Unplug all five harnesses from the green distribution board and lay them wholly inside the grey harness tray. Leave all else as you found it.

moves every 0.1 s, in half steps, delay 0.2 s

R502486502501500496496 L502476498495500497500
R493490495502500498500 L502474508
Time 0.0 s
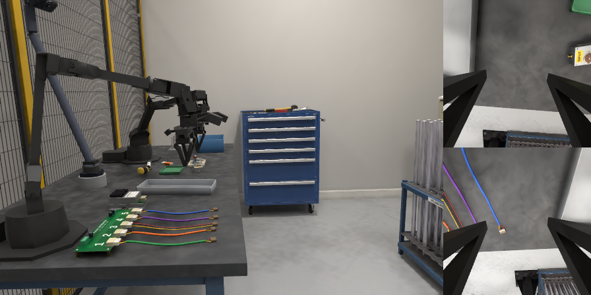C510 R473550487499600499502501600066 L477554564499600501503499600066

R479496486502500502489 L502470522
R453504468503500506500 L502462544
R427508451506500509489 L507444568
R409514438506500511500 L510438584
R397520430505500513491 L510442592
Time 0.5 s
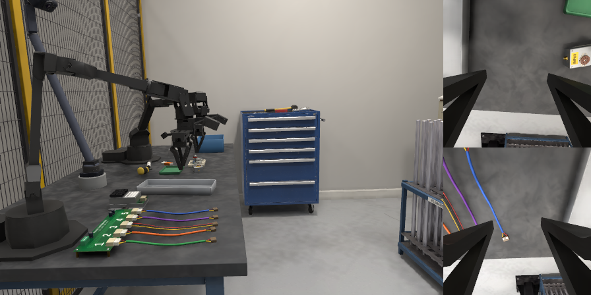C510 R465554482492600499501501600042 L476554571498600503503497600066

R395530433505502515500 L508448584
R402542437505502513500 L505454570
R422550452504502511500 L503458548
R447550467503500507500
R470538483 L500466510
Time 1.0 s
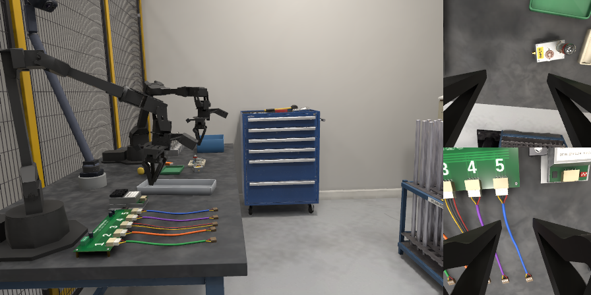C510 R447562470481598500501500600034 L477551585498600502502498600066

hold
hold
hold
R502498502
R502510498502500500500
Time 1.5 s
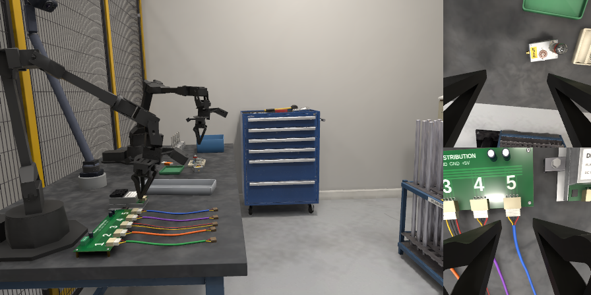C510 R443568467479598500501500600034 L477551586498600502502498600066

R501526496500502502500
R501540494501502504500
R499546494
R499546496
R502542498
R502536500
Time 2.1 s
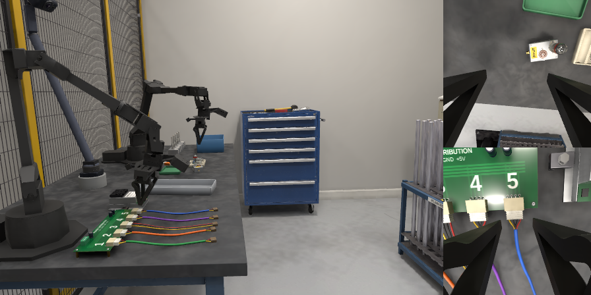C510 R443574466477597500501500600034 L477551586498600502502498600066

R502528500
R502518500
hold
hold
hold
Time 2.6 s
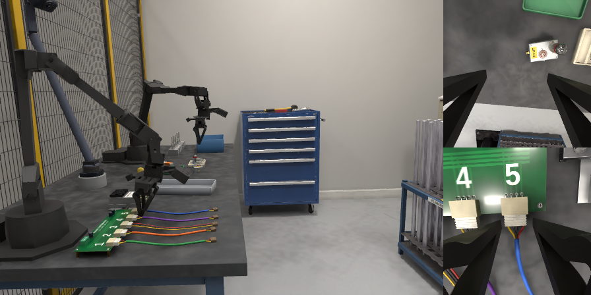C510 R443580466477597500501500600034 L477551586498600502502498600066

R502502500
R502506500502500500466
hold
hold
hold
hold
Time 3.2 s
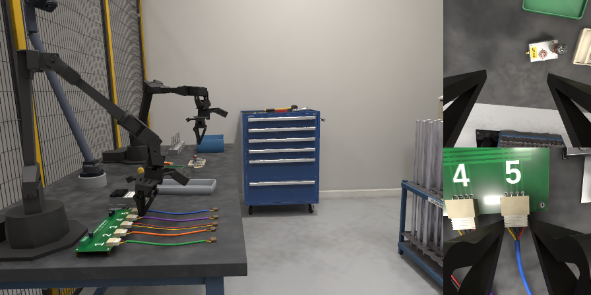C510 R443581466477597501501499600020 L477551586498600502502498600066

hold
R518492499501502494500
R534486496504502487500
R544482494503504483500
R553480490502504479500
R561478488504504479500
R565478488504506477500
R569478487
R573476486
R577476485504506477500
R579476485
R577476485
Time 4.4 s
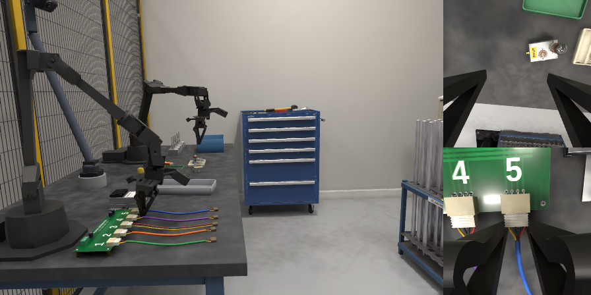C510 R444581466477597501500499600019 L477551586498600502502498600066

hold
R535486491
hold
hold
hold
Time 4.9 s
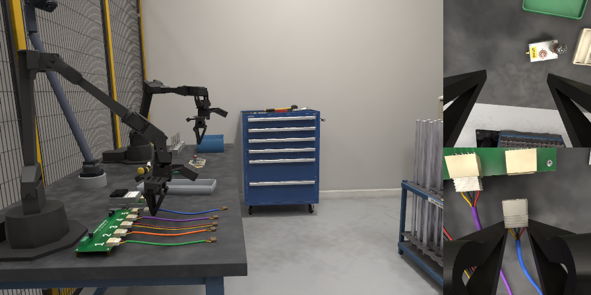C510 R452580464485599502504498600019 L477551586498600502502498600066

R513468502501502494500
R511442504501504494500
R511404506501510494500
R511372514500514492500
R509354527500516492500
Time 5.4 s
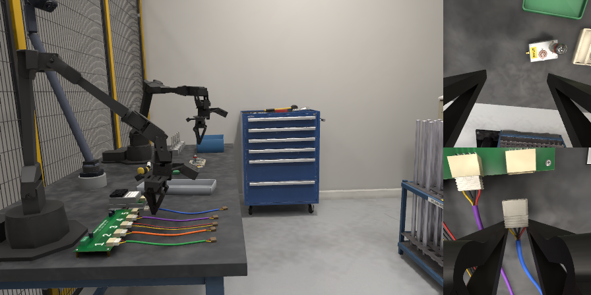C510 R452576464485599502505498600019 L477551586498600502502498600066

R508346543498518490500
R506348562498518490500
R503356581500518492500
R504374603500516492500
R503392620502516491500
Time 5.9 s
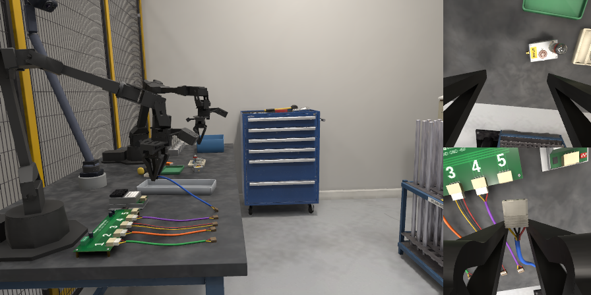C510 R453551471487599502519501598019 L477551586498600502502498600066

R504418636501516494500
R504440646501514496500
R504460650501512496500
R505476652501510496500
R504484646
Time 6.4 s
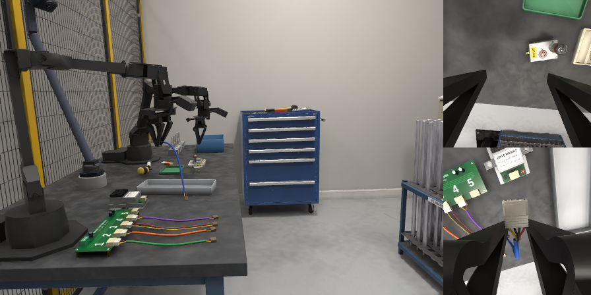C510 R453534495491600502532501595019 L477550586498600502502498600066

R504490638
R503498622504500497500
R502512606
R500536586
R497560570
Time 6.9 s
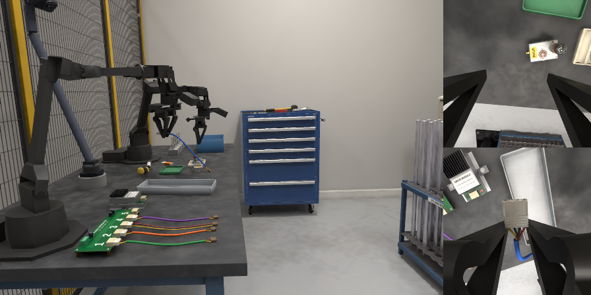C510 R453534522492600502535501594019 L477550586498600502502498600066

R482584556504500499500
R464602546
R439616534
R426616528
R429606524504500501500
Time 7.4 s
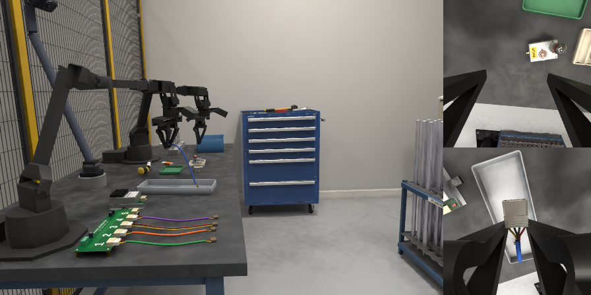C510 R450550534492600502536501593019 L477550586498600502502498600066

R440590518
R461568511
R477546506
R487524507
hold
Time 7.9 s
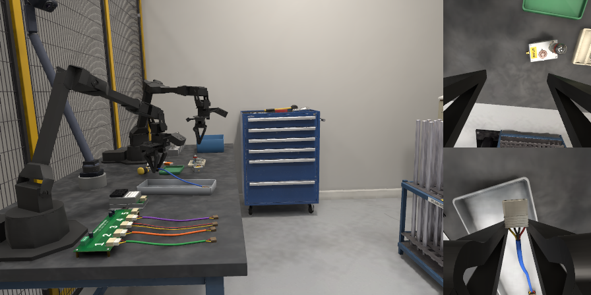C510 R438570537491600503535501594019 L477550586498600502502498600066

hold
hold
R508512498
R515528493502502500500
R517534491
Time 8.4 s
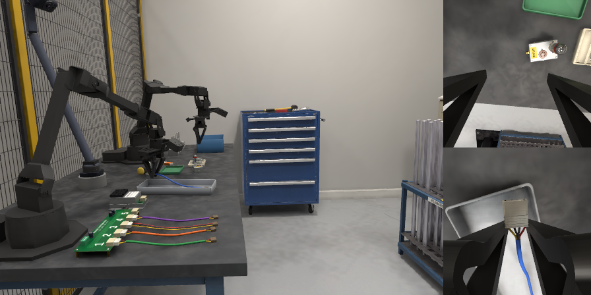C510 R437573538491600503536500593019 L477550586498600502502498600066

R515528493
R508514498
hold
hold
hold
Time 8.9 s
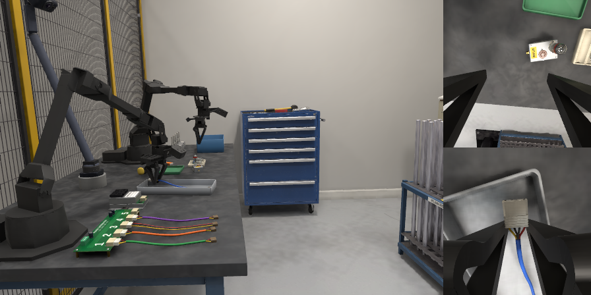C510 R439579536491600503536501593019 L477550586498600502502498600066

R503496504502500500510
R503496504502500500509
hold
hold
R503488504
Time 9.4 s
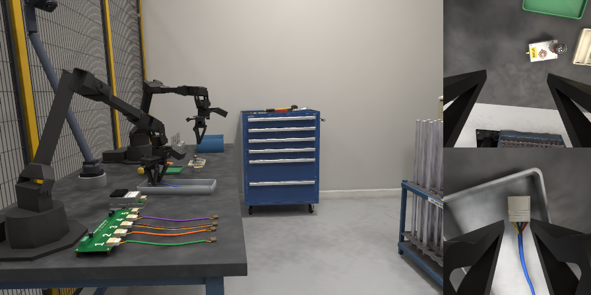C510 R439580536491600503536501593028 L477550586498600502502498600066

R501470504
R500442502504500499505
R500402500
R502366491507498497500
R506370458510494498500
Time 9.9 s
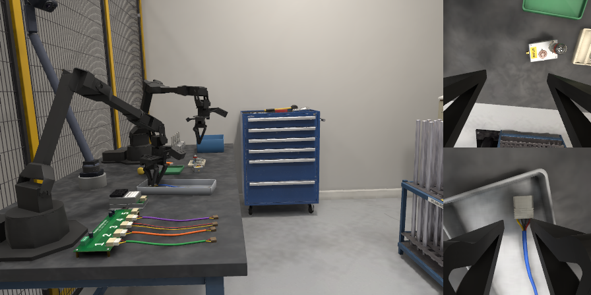C510 R438577535489599500536504593033 L477550586498600502502498600066

R511398418508490500500
R514438381509486502500
R514466363507486503500
R511480357507486503500
R510486360507486503500
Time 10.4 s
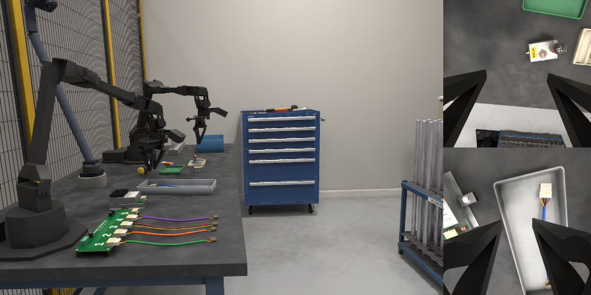C510 R440562518486599501528502596033 L477550586498600502502498600066

R508488360507486503500
R506490360507486503500
R506492360507486503500
R506494360505486503500
R507496358505484503500
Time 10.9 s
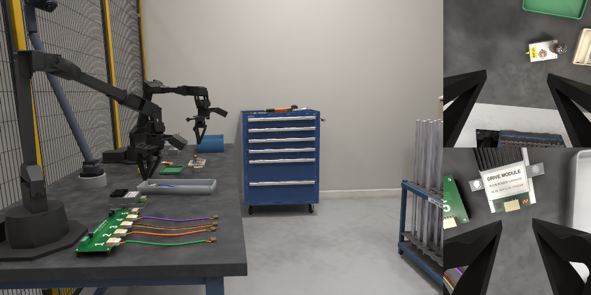C510 R441563490482598502515501599033 L477550586498600502502498600066

R505500358503484504500
R503512365503486504500
R501528378503488504500
R499544411502492502500
R499548443500496500500
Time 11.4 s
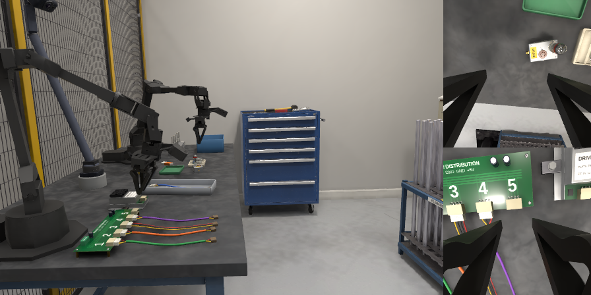C510 R443566462476597501503500600033 L477550586498600502502498600066

R499538474500498500500
R500524490
R501510496
hold
hold
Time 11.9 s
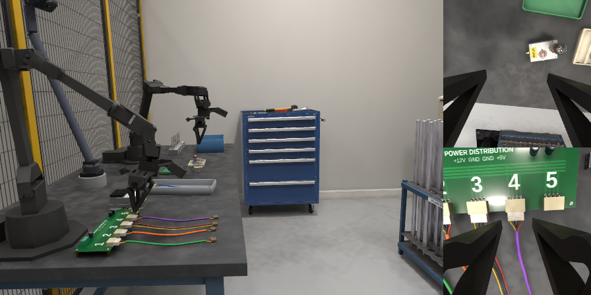C510 R442573455476597501501499600033 L477550586498600502502498600066

R502510498500500498500
R502522498
R502532498
R504538497
R504534497500500498500
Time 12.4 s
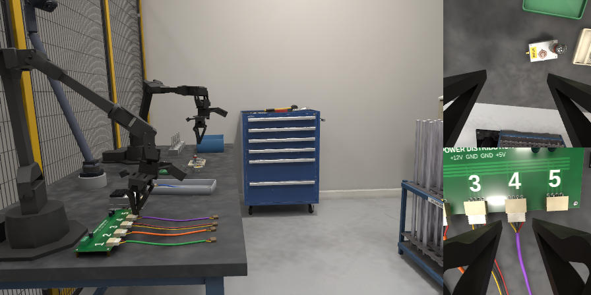C510 R442576455476597501501499600033 L477550586498600502502498600066

R504528497
R502518498
hold
hold
R502500500
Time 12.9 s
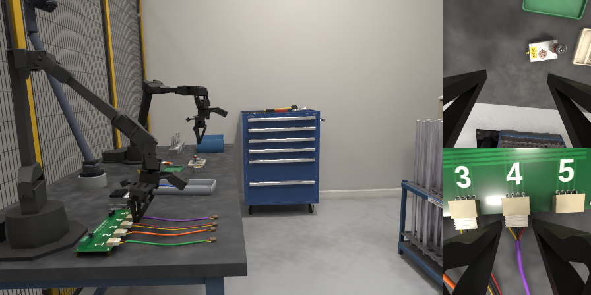C510 R442581454477597501501500600033 L477550586498600502502498600066

hold
R502502500
R502502500500500500467
hold
R502502500
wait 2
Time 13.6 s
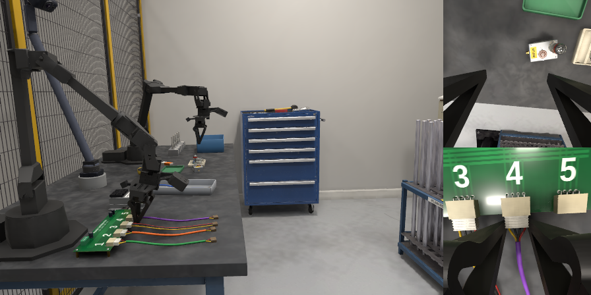C510 R442581455476597501502500600018 L477550586498600502502498600066

hold
R518494499500500492500
R532488498501502485500
R544484496503502483500
R552482494502502479500
R558480493502502477500
R564478492
R568478491503504475500
R571476490
R573476490
R575476490
hold
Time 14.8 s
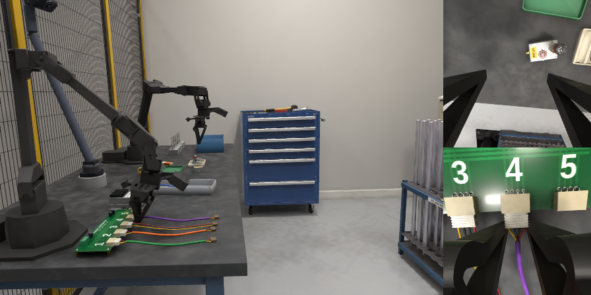C510 R443581455477597501501499600019 L477550586498600502502498600066

R555480491
hold
hold
hold
R513472502
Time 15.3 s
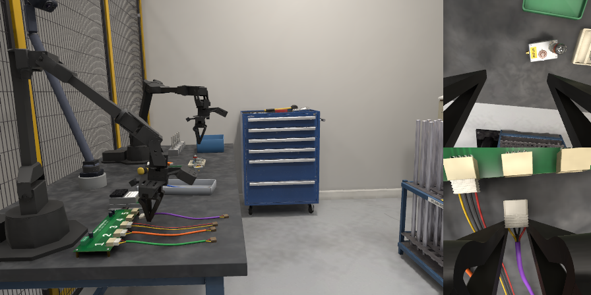C510 R451579453485599503503498600019 L477550586498600502502498600066

R513446502499500494500
R511408504499504494500
R510376510498506492500
R509360525500508490500
R508354539500508490500
R507356560500508490500
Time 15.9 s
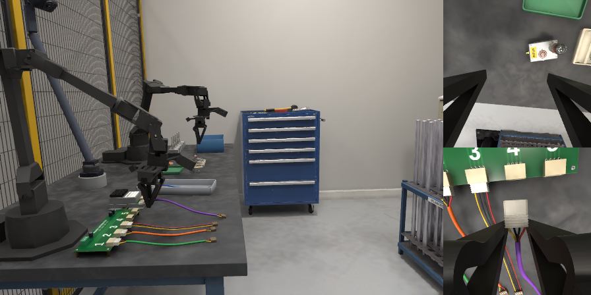C510 R452565454486599502507499600019 L477550586498600502502498600066

R507360576500506492500
R506372597500506492500
R506388615500506492500
R505410629500506492500
R503436640501506494500
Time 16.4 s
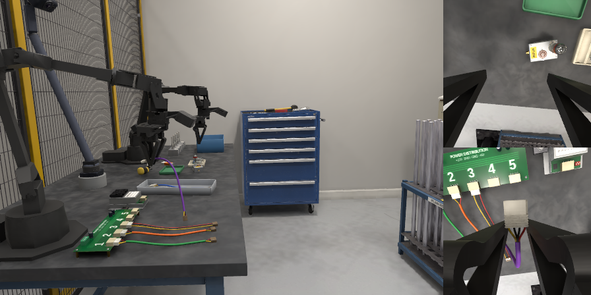C510 R452540469489599501514500599019 L477550586498600502502498600066

R504458646
R504472650501504496500
R506480648
R506486639
R506496625
